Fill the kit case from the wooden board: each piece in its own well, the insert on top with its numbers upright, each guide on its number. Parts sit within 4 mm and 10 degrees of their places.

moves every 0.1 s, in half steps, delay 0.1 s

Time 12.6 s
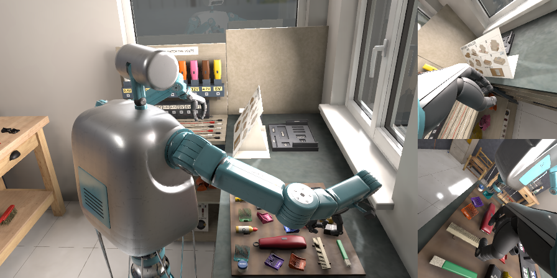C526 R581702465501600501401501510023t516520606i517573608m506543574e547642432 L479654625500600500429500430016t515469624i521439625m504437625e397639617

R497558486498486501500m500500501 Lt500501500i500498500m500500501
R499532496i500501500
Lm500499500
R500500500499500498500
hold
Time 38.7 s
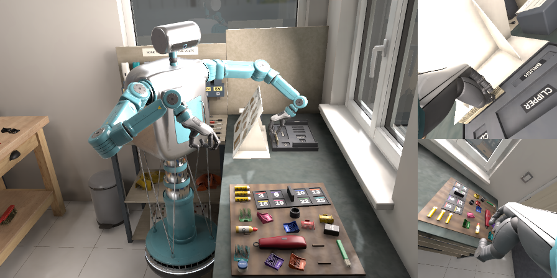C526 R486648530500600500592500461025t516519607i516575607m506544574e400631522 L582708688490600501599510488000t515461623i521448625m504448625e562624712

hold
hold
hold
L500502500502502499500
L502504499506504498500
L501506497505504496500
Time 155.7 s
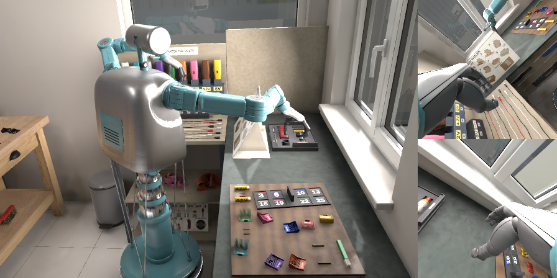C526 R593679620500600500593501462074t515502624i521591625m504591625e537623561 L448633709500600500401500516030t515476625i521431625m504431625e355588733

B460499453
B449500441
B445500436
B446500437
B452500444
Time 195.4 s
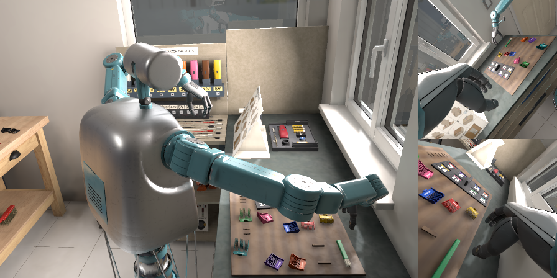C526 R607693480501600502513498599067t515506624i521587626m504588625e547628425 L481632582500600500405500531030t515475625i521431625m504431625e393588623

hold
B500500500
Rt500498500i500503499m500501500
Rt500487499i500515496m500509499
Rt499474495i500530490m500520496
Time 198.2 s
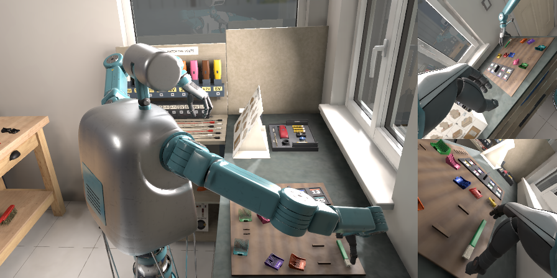C526 R600709465500600502504498600096t515479617i521615618m504617620e542633417 L482633581500600500405500531030t515476625i521431625m504431625e394588621

Rt500499500
hold
hold
R501514504
R502528506
R502534506
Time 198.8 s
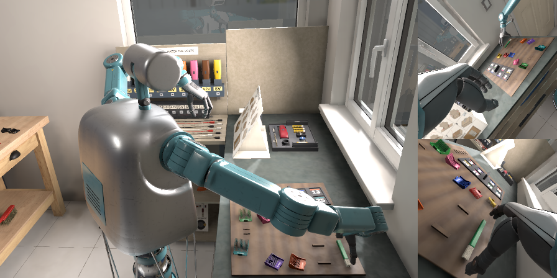C526 R601710466500600502504498600096t515478617i521615618m504616620e542635419 L482632581500600500405500531030t515476625i521431625m504431625e394588621

R501530502
R500518500
hold
R500502500
Rt500503501i500499501m500497502
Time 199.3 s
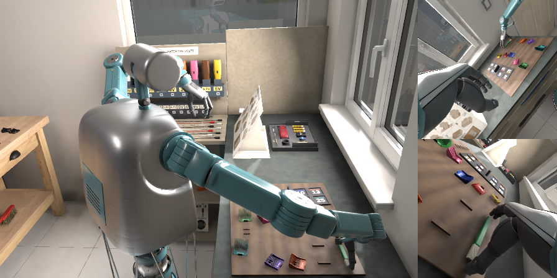C526 R601715466500600502504498600096t515478617i521615618m504616620e543637421 L482633581500600500405500531030t515476625i521431625m504431625e394588621

Rt500508505i500493505m500492505
Rt500510506i500491506m500495503
Ri500493504m500495503
Rt500503501i500495502m500499500
Rt500507502i500493503m500498501
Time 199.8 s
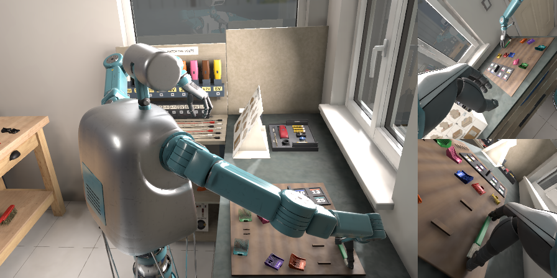C526 R601715467500600502504498600096t515483621i521610622m504609624e543637421 L482633581500600500405500531030t515476625i521431625m504431625e394588621

Rt500512503i500491503m500497500
Rt500512503i500490503
hold
R499502498498500501500t501512503
hold
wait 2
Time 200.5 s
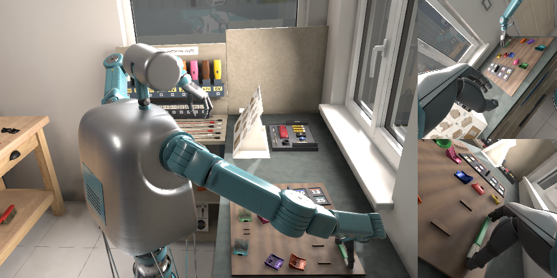C526 R601715467500600503504497600096t515484621i521609623m504606624e543637421 L482633581500600500405500531030t515476625i521431625m504431625e394588621

hold
R500486500
R503464501
R507438508
R512424517t500506502i500499500m500496502e505462490
R524434536t499495499i500508497m500500501e516472515
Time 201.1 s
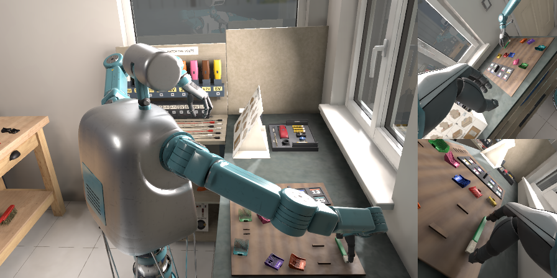C526 R602706468500600502504498600091t516495624i521597627m504606624e543632418 L482633581500600500405500531030t515475625i521431625m504431625e394588621

R531454551500502500500
R522478539t500493498
R509492514t500496499
Rt500498500
hold
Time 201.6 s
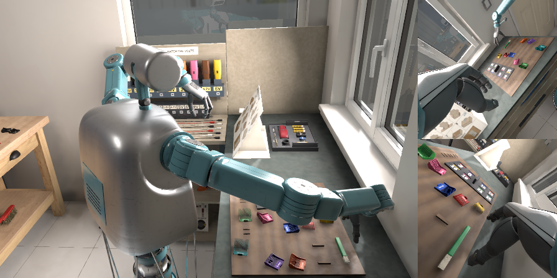C526 R606698475500600502505498600096t515488623i521601626m504606625e546630423 L482632581500600500405500531030t515476625i521431625m504431625e394588621

hold
hold
Rt500497499i500507497m500503499
Rt500491496i500513494m500509496
Rt500490495i500514494m500510495
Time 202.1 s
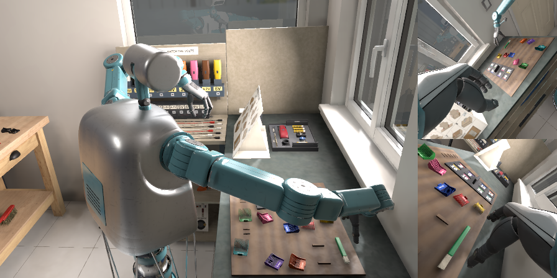C526 R606698475500600502505498600096t515485622i521605624m504609624e546630423 L482632581500600500405500531030t515476625i521431625m504431625e394588621

Ri501512494
Ri501510495
Rt500499499
hold
Rt500499499i500504497
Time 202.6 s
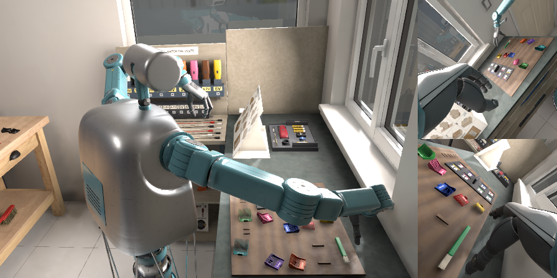C526 R606698475500600502505498600096t515478618i521615620m504616620e546630423 L482633581500600500405500531030t515476625i521431625m504431625e394588621

hold
hold
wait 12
R488502490500496500500
R476508481500494500500
R467528474
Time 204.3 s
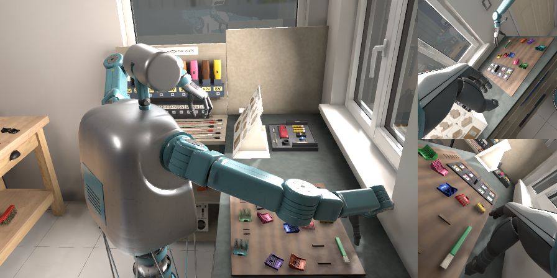C526 R604698473500600502503498600096t515478618i521615620m504616620e545630420 L482633581500600500405500531030t515476625i521431625m504431625e394588621

R465548474500502500500
R476552481
R489542493
R497524499
hold
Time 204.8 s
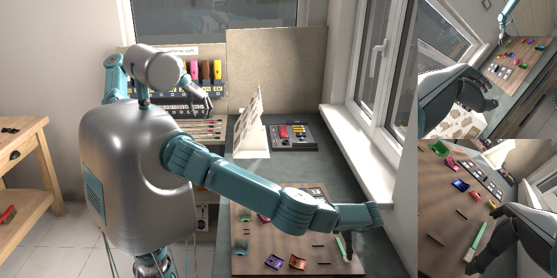C526 R599709469500600502504498600096t515478618i521615620m504616620e542633417 L482633581500600500405500531030t515476625i521431625m504431625e394588621

hold
hold
R501514502
R501528502
R500534500
R501530497
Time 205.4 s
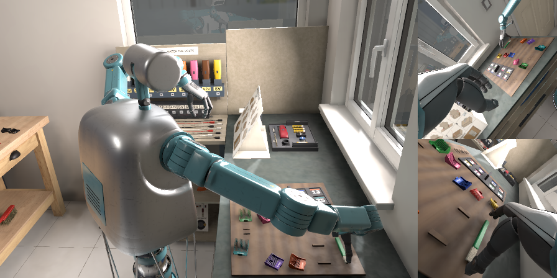C526 R599713470500600502504498600096t515478618i521615620m504616620e543636419 L482633581500600500405500531030t515476625i521431625m504431625e394588621

R500520500
hold
hold
Rt500503501i500494503m500496502
Rt500509504i500490504m500494503
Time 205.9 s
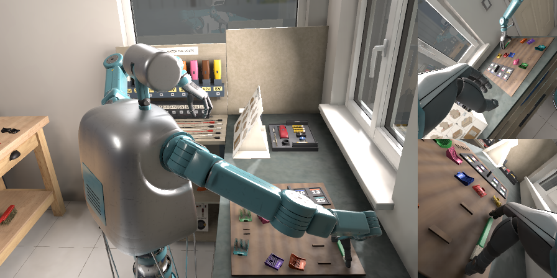C526 R599716469500600502504498600096t515478618i521614621m504616620e543637420 L482633581500600500405500531030t515476625i521431625m504431625e394588621

Rt500510505m500494503
Rt500505503i500496501m500495503
Rt500497498i500499501m500495503
Rt500505501i500498501m500500499
Rt500509503i500495502m500500499
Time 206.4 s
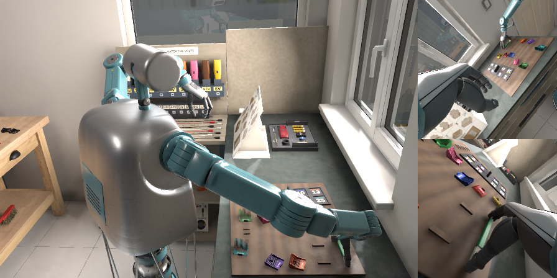C526 R599716470500600502504498600096t515480619i521609623m504609624e543637420 L482633581500600500405500531030t515476625i521431625m504431625e394588621

Rt500513504i500493502m500499499
Ri500492502
Ri499492503
R500502500t500509503m500498501
Rt500508503i499496502m501491503
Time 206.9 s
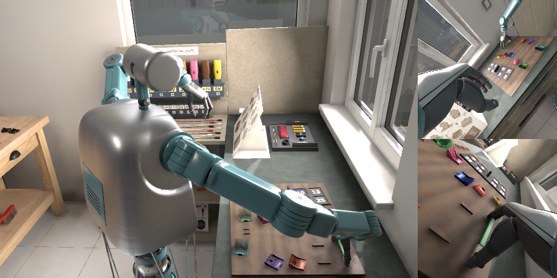C526 R599716469500600502504498600096t515487622i522604625m503612622e543637420 L482633581500600500405500531030t515476625i521431625m504431625e394588621

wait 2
Ri499500500
hold
Rt499508502m501494501
Rm501492501
R499494498
R500478500t499507502i499500500m502495501
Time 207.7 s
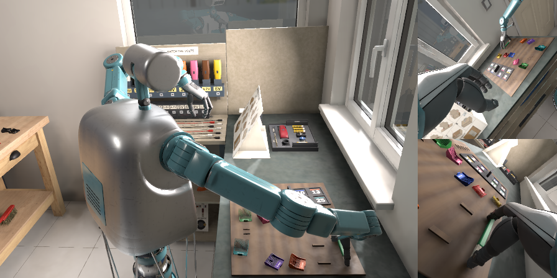C526 R599716469500600502504498600096t515486622i521602625m503611624e543637420 L482633581500600500405500531030t515476625i521431625m504431625e394588621

R505452502t500503501i499503499m501497501
R510428505500502500500t499500500i500504499m501498501
R526426512501504502500t500500499e510468503
R543442521501508502500t500502500m501495501
R549462523501516504500t500506502i499499500m501493501
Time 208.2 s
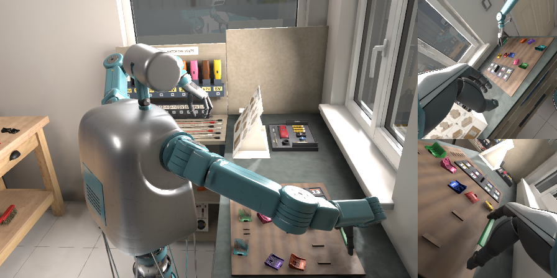C526 R601703470500600502505498600096t515485622i522604625m504611624e543631418 L482632581500600500405500531030t515476625i521431625m504431625e394588621

R535476515501522504500t500509503i499497501m501492501
R519486506501520502500t500510503
R506494500500512500500
R502500499m501492502
hold
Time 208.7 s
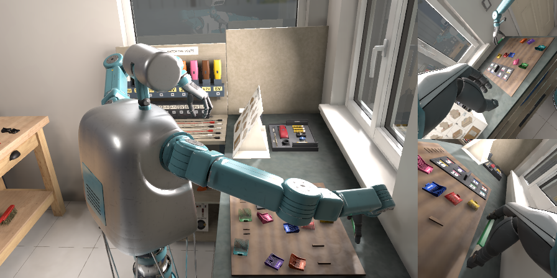C526 R609696474498600502520498598096t516486622i521602626m504611624e546630422 L482632581500600500405500531030t515476625i521431625m504431625e394588621

Rt499506502i499501500m501495502
Rt499504501i499503499m501495501 B501501501
Rt499503501m501496501 B506506505
Rt499502501i500503499 B515515513
B526525522
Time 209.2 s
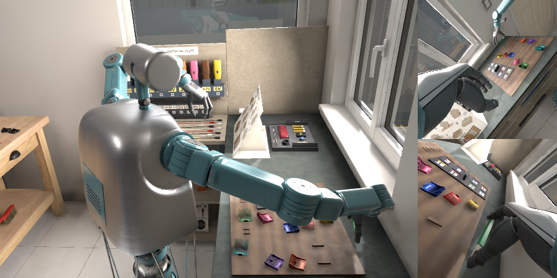C526 R610697477498600503519498598096t515486622i521604625m504611624e547630428 L481632583500600500405500530030t515475625i521431625m504431625e392588624

Rt500503501m501493501 B534534530
Rt500506502i499499500 B539540534
Rm500495500 B541542536
Rm500496501 B539539534
Rt500504501i500501500 B533534529
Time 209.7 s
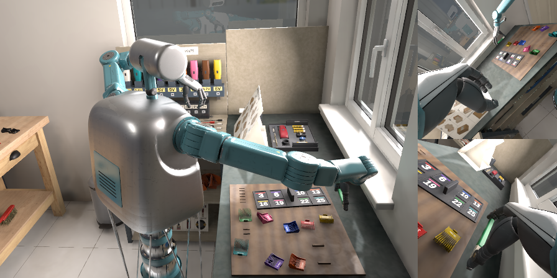C526 R613697527498600502507498600096t515485622i521603625m504610624e558630472 L473633617500600500402500518030t515476625i521431625m504431625e380588647

Rt500503501i500501500m501496501 B525526522
Ri500501500m501496501 B515515514
Rt499504501i499500500m501493501 B507506507
Rt499507502i499498501 B509505507
Rt499509502i499496501m501492501 B519512514
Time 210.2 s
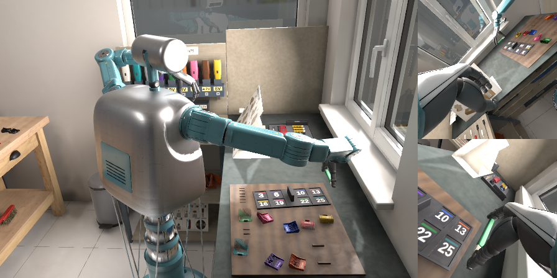C526 R613697552498600502501498600096t515485622i521605625m504611624e560630489 L467633634500600500401500513030t515476625i521431625m504431625e374588655

B532522524
Rt500509503m501494502 B542530531
Ri499500500 B547533535
Rt500508503i500501500 B547533536
Rt499505501i500502499 B544531534
